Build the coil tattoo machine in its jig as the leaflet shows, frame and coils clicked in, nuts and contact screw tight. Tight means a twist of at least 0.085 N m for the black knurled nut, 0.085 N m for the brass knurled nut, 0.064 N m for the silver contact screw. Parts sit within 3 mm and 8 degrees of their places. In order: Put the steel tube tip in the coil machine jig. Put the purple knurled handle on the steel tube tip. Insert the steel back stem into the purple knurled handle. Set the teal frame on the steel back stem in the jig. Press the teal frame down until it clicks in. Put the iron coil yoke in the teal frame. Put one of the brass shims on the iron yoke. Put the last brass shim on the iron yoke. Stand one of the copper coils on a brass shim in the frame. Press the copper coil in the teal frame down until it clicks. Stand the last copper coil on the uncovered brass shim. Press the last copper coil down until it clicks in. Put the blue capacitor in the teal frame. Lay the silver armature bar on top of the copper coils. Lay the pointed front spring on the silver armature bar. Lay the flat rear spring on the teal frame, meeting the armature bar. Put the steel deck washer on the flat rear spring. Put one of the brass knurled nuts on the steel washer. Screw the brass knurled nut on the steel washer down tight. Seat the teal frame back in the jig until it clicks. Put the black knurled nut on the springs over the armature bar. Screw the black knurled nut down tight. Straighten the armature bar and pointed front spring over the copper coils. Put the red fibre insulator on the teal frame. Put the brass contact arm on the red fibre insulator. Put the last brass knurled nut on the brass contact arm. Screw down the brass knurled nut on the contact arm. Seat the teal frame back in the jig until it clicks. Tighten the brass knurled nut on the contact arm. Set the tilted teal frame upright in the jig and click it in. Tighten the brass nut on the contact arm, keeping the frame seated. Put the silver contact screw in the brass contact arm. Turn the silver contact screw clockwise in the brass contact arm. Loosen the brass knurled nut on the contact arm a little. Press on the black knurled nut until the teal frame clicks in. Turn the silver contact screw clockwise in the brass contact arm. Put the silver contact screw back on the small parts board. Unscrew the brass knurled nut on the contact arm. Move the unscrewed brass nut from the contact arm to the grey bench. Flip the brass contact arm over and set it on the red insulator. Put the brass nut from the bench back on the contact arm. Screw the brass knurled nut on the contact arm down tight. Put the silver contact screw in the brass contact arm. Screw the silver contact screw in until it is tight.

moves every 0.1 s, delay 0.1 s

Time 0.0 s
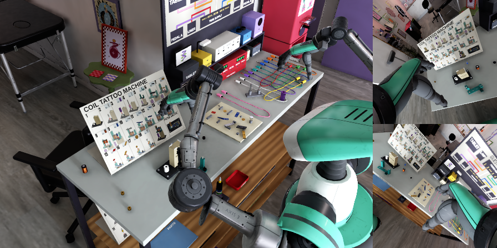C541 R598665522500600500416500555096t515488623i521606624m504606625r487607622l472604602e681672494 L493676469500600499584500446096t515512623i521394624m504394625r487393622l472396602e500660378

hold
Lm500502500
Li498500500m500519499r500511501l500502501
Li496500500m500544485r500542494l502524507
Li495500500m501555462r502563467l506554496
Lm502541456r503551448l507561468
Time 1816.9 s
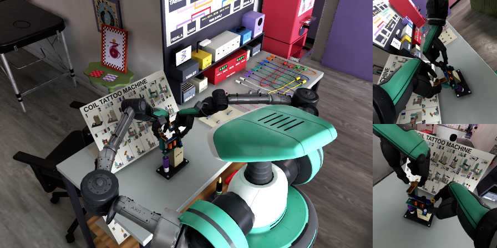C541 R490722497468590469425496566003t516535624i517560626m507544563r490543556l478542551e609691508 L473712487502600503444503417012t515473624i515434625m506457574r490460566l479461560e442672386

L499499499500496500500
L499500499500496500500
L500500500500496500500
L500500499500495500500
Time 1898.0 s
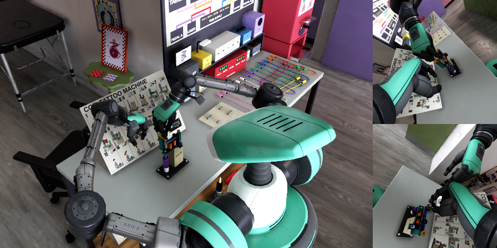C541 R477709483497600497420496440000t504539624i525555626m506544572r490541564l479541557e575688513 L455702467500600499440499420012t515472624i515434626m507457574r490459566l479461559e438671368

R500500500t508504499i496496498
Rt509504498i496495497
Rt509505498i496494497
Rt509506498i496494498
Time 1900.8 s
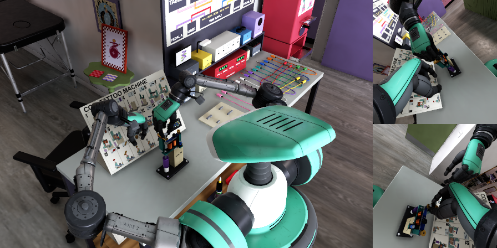C541 R477709483497600497420496440003t514534625i516560626m506544572r490541564l479541557e575688513 L455702467500600499440499420012t515472624i515434626m507457574r490459566l479461559e438671368

Rt502496500i499505500
Rt497497500i503503500
Rt491500500i508500500
Rt487504500i511496500
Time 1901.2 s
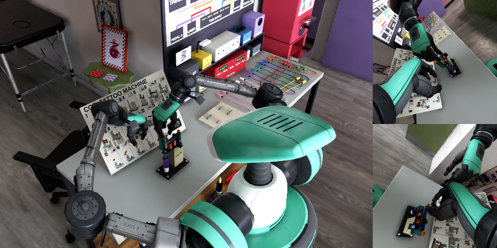C541 R477709483497600497420496440010t514529625i517564626m506544572r490541564l479541557e575688513 L455702467500600499440499420012t515472624i515434626m507457574r490459566l479461559e438671368

Rt489506500i510494500
Rt495507499i504494499
Rt503509499i499492498
Rt507509499i495491498
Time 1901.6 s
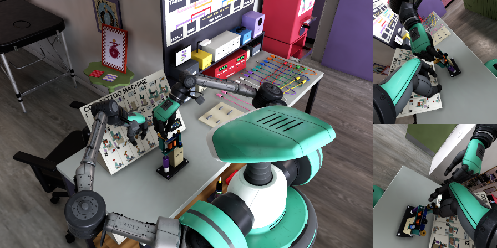C541 R477709483497600497420496440000t502536624i528557626m506544572r490541564l479541557e575688513 L455702467500600499440499420012t515472624i515434626m507457574r490459566l479461559e438671368

Rt508506500i496494499
hold
Rt507504499i497496498
Rt507504499i496495498
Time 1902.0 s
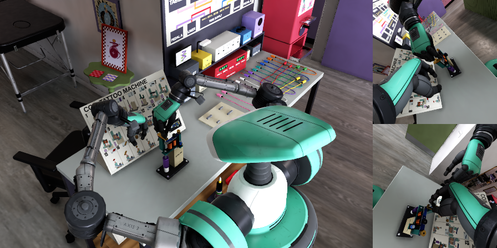C541 R477709483497600497420496440000t506538625i525556626m506544572r490541564l479541557e575688513 L455702467500600499440499420012t515472624i515434626m507457574r490459566l479461559e438671368

Rt508504498i495495497
Rt509505498
Rt509506498i496494498
Rt509507498i497494498
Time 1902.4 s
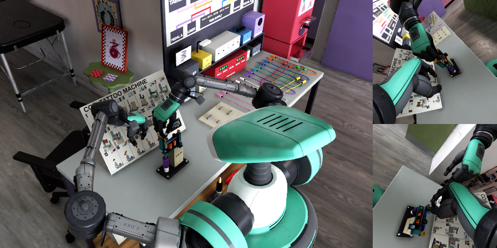C541 R477709483497600497420496440002t509535625i520558626m506544572r490541564l479541557e575688513 L455702467500600499440499420012t515472624i515434626m507457574r490459566l479461559e438671368

hold
Rt504500500i498501500
Rt503497500i499503500
Rt502495500i499505500
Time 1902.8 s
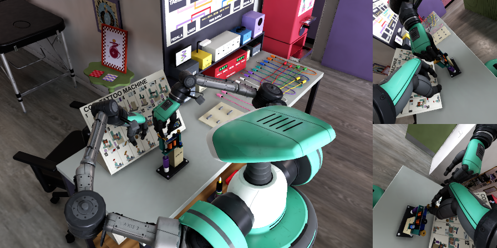C541 R477709483497600497420496440005t515533625i516560626m506544572r490541564l479541557e575688513 L455702467500600499440499420012t515472624i515434626m507457574r490459566l479461559e438671368

Rt499497499i501504499
Rt493499500i505502500
Rt488503500i510498500
Rt487506500i511494500
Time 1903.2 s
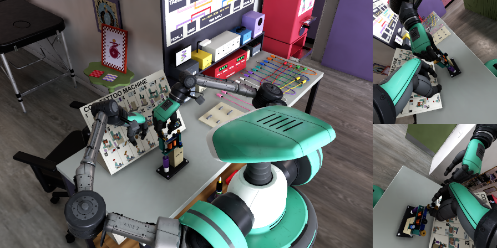C541 R477709483497600497420496440010t512529625i519564626m506544572r490541564l479541557e575688513 L455702467500600499440499420012t515472624i515434626m507457574r490459566l479461559e438671368

Rt493507500i507493500
Rt500508499i501492499
Rt506509499i496491498
Rt508509499i495491498
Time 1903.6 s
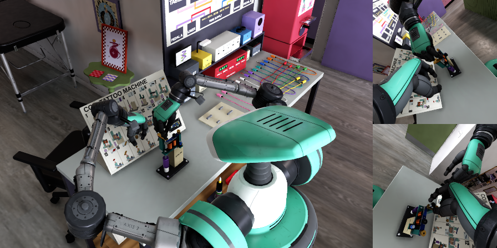C541 R477709483497600497420496440000t503538624i527556625m506544572r490541564l479541557e575688513 L455702467500600499440499420012t515472624i515434626m507457574r490459566l479461559e438671368

Rt507504500i496495499
Rt507504499
Rt508504499i497496498
Rt508504498i496495497
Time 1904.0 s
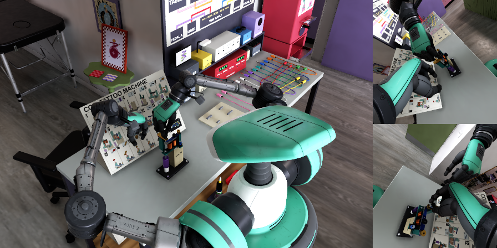C541 R477709483497600497420496440000t506537625i524556626m506544572r490541564l479541557e575688513 L455702467500600499440499420012t515472624i515434626m507457574r490459566l479461559e438671368

Rt509505498i495495497
Rt509506498i495494497
Rt509507498i496494498
hold
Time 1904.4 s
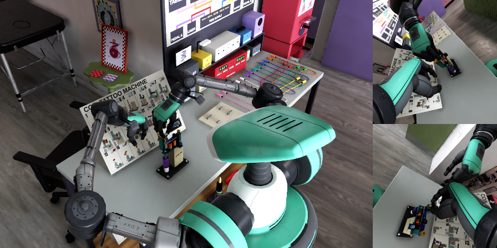C541 R477709483497600497420496440002t511534625i518559626m506544572r490541564l479541557e575688513 L455702467500600499440499420012t515472624i515434626m507457574r490459566l479461559e438671368

hold
Rt503498500i499502500
Rt502495500i499505500
Rt501495500
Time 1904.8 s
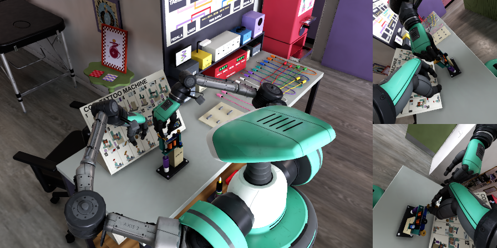C541 R477709483497600497420496440005t515532625i516561626m506544572r490541564l479541557e575688513 L455702467500600499440499420012t515472624i515434626m507457574r490459566l479461559e438671368

Rt495497500i503503500
Rt490501500i509499500
Rt487505500i512495500
Rt490507499i509493499
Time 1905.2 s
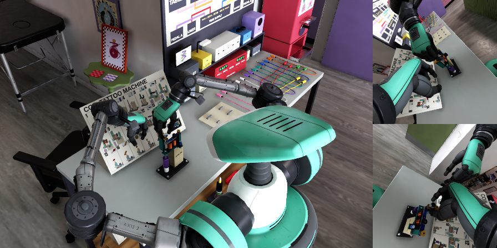C541 R477709483497600497420496440009t509530625i522564626m506544572r490541564l479541557e575688513 L455702467500600499440499420012t515472624i515434626m507457574r490459566l479461559e438671368

Rt497508499i503493499
Rt504509499i497492498
Rt507509499i495491498
Rt508505500i496494499
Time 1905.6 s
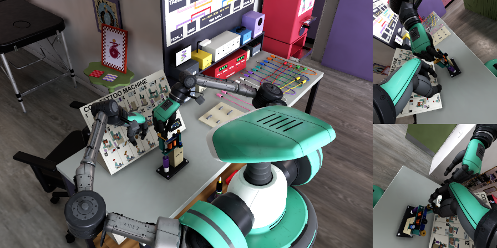C541 R477709483497600497420496440000t504538624i526555625m506544572r490541564l479541557e575688513 L455702467500600499440499420012t515472624i515434626m507457574r490459566l479461559e438671368

Ri497495499
Rt507504499i496496498
Rt508504499
Rt508505498i495495497
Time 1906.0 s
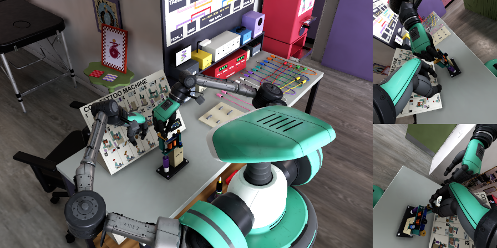C541 R477709483497600497420496440000t507536625i523557626m506544572r490541564l479541557e575688513 L455702467500600499440499420012t515472624i515434626m507457574r490459566l479461559e438671368

Rt509506498i496495498
Rt509507498i496494498
Ri497493498
Rt507508498
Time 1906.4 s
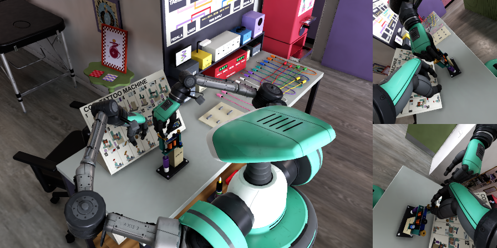C541 R477709483497600497420496440002t512534625i518559626m506544572r490541564l479541557e575688513 L455702467500600499440499420012t515472624i515434626m507457574r490459566l479461559e438671368

Rt504499500i498501500
Rt503496500i499504500
Rt502495499i499505499
Rt498497499i501504499
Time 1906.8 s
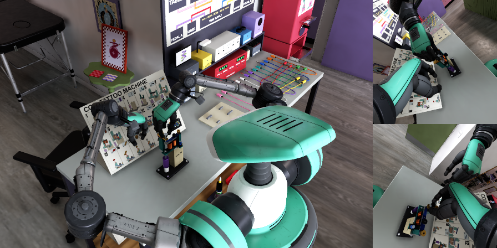C541 R477709483497600497420496440008t516531625i515563626m506544572r490541564l479541557e575688513 L455702467500600499440499420012t515472624i515434626m507457574r490459566l479461559e438671368

Rt492500500i507501500
Rt488504500i511497500
R500500500t488506500i511494500
Rt494507500i505493500
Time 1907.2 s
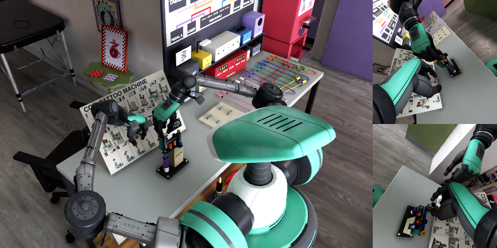C541 R477709483497600497420496440007t506531625i524562626m506544572r490541564l479541557e575688513 L455702467500600499440499420012t515472624i515434626m507457574r490459566l479461559e438671368

Rt501508499i499492499
Rt507509499i496491498
Rt508508499i496492498
Rt507504500i496495499
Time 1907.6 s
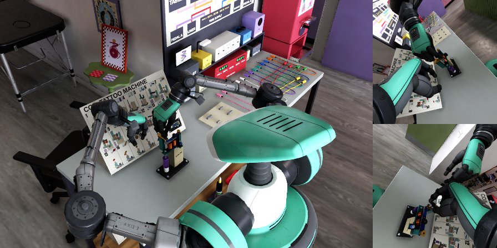C541 R477710483497600497420496440000t505539624i526555625m506544572r490541564l479541557e575688513 L455702467500600499440499420012t515472624i515434626m507457574r490459566l479461559e438671368

Rt507504499
Rt507504499i496495498
Rt508504498i496495497
Rt509505498i495495497
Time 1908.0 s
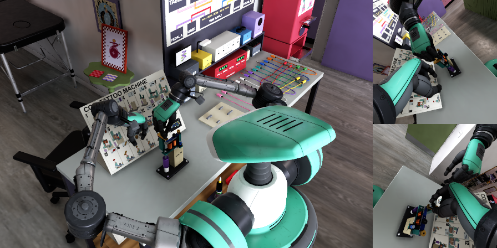C541 R477710483497600497420496440000t506537624i523557626m506544572r490541564l479541557e575688513 L455702467500600499440499420012t515472624i515434626m507457574r490459566l479461559e438671368

Rt510505498
Rt510506498i496494498
Rt509507498
Rt508507498
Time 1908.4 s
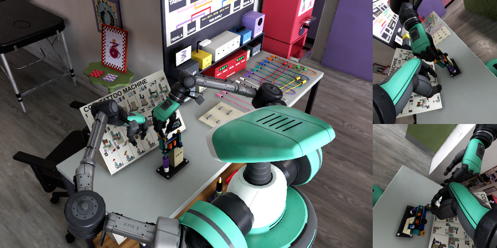C541 R477710484497600497420496440001t510535624i517559626m506544572r490541564l479541557e575688513 L455702467500600499440499420012t515472624i515434626m507457574r490459566l479461559e438671368

Rt505496501i499503500
Rt505493501i499505500
Rt503494501i500505500
Rt496498500i505502500
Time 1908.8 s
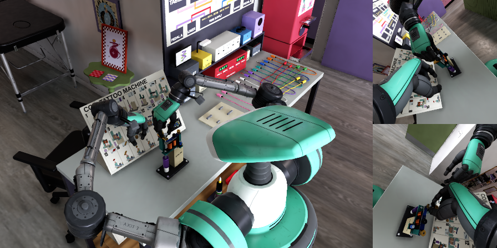C541 R477710483497600497420496440008t515531625i515562626m506544572r490541564l479541557e575688513 L455702467500600499440499420012t515472624i515434626m507457574r490459566l479461559e438671368

Rt489502500i510499500
R500500500t487506500i512495500
Rt491507500i508494500
Rt499508499i502493499
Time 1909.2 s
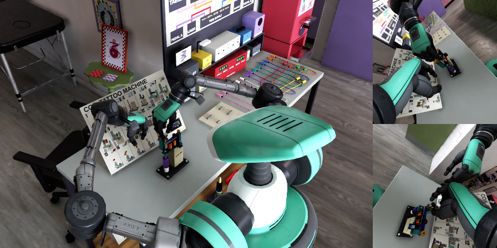C541 R477710483497600497420496440005t504532625i527561626m506544572r490541564l479541557e575688513 L455702467500600499440499420012t515472624i515434626m507457574r490459566l479461559e438671368

Rt505509499i496491498
Rt508509499i495491498
Rt507505500i496495499
Rt508504499
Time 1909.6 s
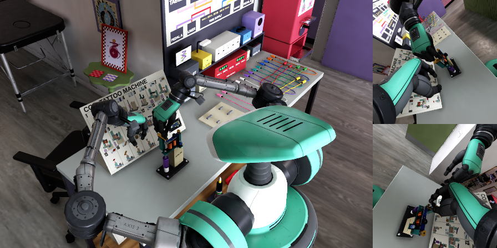C541 R477710483497600497420496440000t504539624i525555626m506544572r490541564l479541557e575688513 L455702467500600499440499420012t515472624i515434626m507457574r490459566l479461559e438671368

Ri497495498
Rt508504499i496495498
Rt509505498i496495497
Rt509505498i495495497
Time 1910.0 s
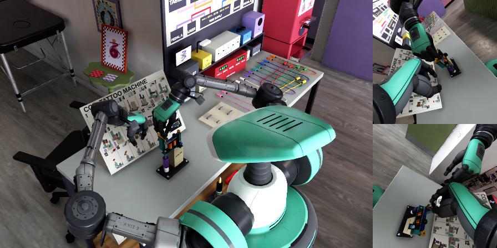C541 R477710483497600497420496440000t507537624i522557626m506544572r490541564l479541557e575688513 L455702467500600499440499420012t515472624i515434626m507457574r490459566l479461559e438671368

Rt510506498i496494498
Rt510507498i497493498
hold
Rt505498500i498502500
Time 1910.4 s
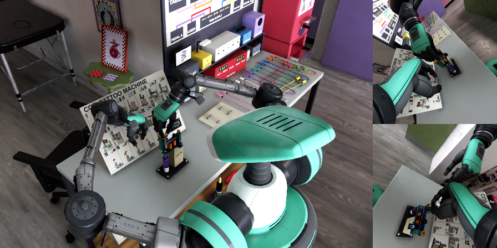C541 R477710484497600497420496440002t511535624i517559626m506544572r490541564l479541557e575688513 L455702467500600499440499420012t515472624i515434626m507457574r490459566l479461559e438671368

Rt505495500i498505500
Rt505494500
Rt498497500i502503500
Rt491500500i508500500
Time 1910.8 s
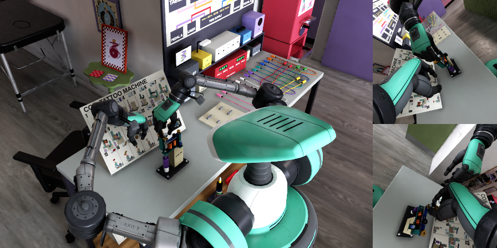C541 R478710483497600497420496440009t516530624i515563626m506544572r490541564l479541557e575688513 L455702467500600499440499420012t515472624i515434626m507457574r490459566l479461559e438671368

Rt487504500i512496500
Rt489506500i511494500
Rt496507500i505494499
Rt503509499i498492498
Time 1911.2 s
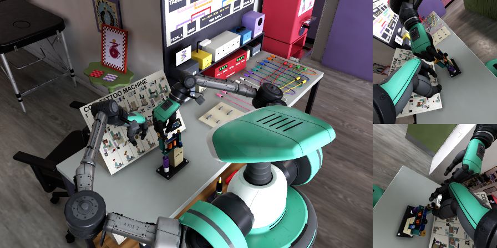C541 R477710483497600497420496440003t502533624i528559626m506544572r490541564l479541557e575688513 L455702467500600499440499420012t515472624i515434626m507457574r490459566l479461559e438671368

Rt507510499i495491498
Rt508506500i495494499
hold
Rt507504499
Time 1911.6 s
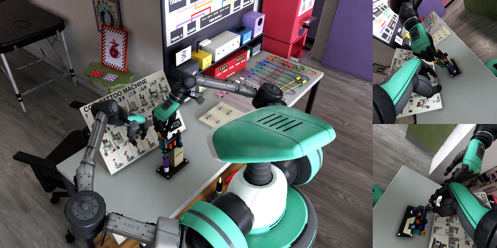C541 R477710483497600497420496440000t505538625i525556626m506544572r490541564l479541557e575688513 L455702467500600499440499420012t515472624i515434626m507457574r490459566l479461559e438671368

Rt508505499i497495498
Rt509505498i496495497
Rt509505498i495495497
Rt509506498i495494498
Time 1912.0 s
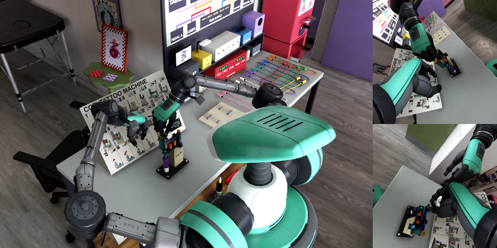C541 R477710483497600497420496440000t508536624i522558626m506544572r490541564l479541557e575688513 L455702467500600499440499420012t515472624i515434626m507457574r490459566l479461559e438671368

Rt509507498i496493498
Rt509507498
Rt506498500i498501500
Rt506496500i499504500
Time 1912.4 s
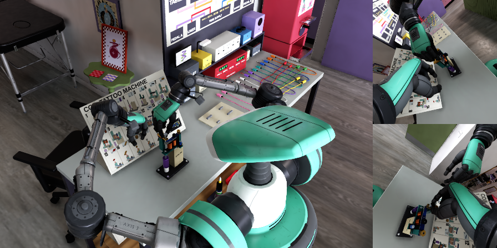C541 R477710484497600497420496440003t511534624i516560626m506544572r490541564l479541557e575688513 L455702467500600499440499420012t515472624i515434626m507457574r490459566l479461559e438671368

Rt505495500i499505499
Rt500497500i501504500
Rt493499500i506502500
Rt488502500i510498500
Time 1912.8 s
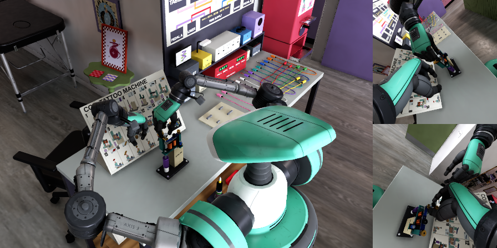C541 R478710483497600497420496440009t515530624i516564626m506544572r490541564l479541557e575688513 L455702467500600499440499420012t515472624i515434626m507457574r490459566l479461559e438671368

Rt487506500i511494500
Rt493507500i507493500
Rt500508500i501493499
Rt506509499i496491498
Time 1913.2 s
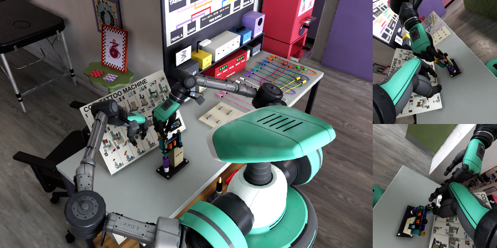C541 R477710483497600497420496440001t502535625i528558626m506544572r490541564l479541557e575688513 L455702467500600499440499420012t515472624i515434626m507457574r490459566l479461559e438671368

Rt508509499i495491498
Rt507504500i496495499
Rt508504499
Rt508504499i497495498
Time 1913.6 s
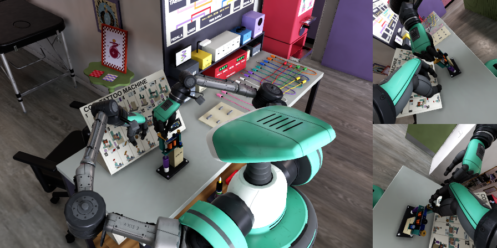C541 R477710483497600497420496440000t505538625i524556626m506544572r490541564l479541557e575688513 L455702467500600499440499420012t515472624i515434626m507457574r490459566l479461559e438671368

Rt509504498i496495497
Rt509504498i495495497
Rt510505498i495495497
Rt510506498
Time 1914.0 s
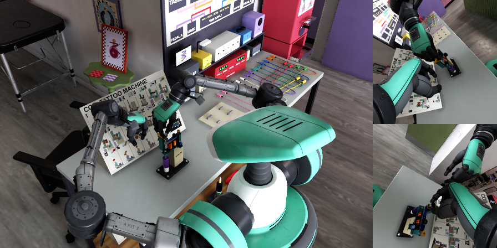C541 R477710483497600497420496440001t508535624i519559626m506544572r490541564l479541557e575688513 L455702467500600499440499420012t515472624i515434626m507457574r490459566l479461559e438671368

Ri498493498
Rt508507498
Rt505497500i498502500
Rt505494501i498505500
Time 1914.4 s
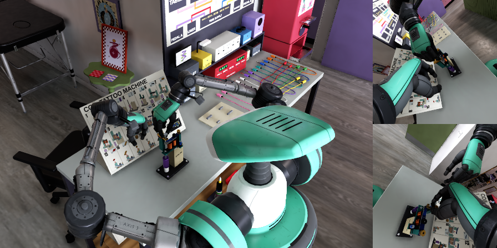C541 R477710484497600497420496440002t511535624i516559626m506544572r490541564l479541557e575688513 L455702467500600499440499420012t515472624i515434626m507457574r490459566l479461559e438671368

Ri499505500
Rt497498500i504503500
R500500500t490501500i509499500
Rt487505500i512495500
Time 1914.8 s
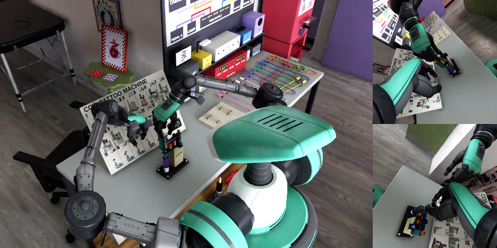C541 R477710483497600497420496440009t511530624i520564626m506544572r490541564l479541557e575688513 L455702467500600499440499420012t515472624i515434626m507457574r490459566l479461559e438671368

Rt490507500i509494500
Rt497507499i503493499
Rt503508499i497492498
Rt507509499i495491498
